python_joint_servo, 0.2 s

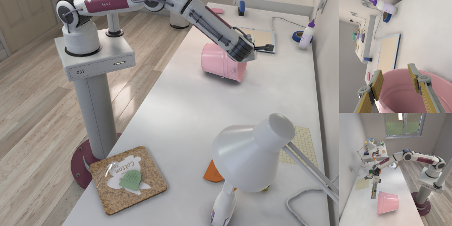R joints -40 67 53 -110 -73 126, 402 649 175, -52 74 -43, 61 -4 -79, 50. Camera 1178 -141 747, -66 33 -68, 44 90 2
arm.servo_j([-0.702, 1.161, 0.928, -1.925, -1.282, 2.202])
arm.gripper.move(0.050)

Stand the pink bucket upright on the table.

arm.servo_j([-0.757, 1.199, 0.826, -1.911, -1.378, 2.389])
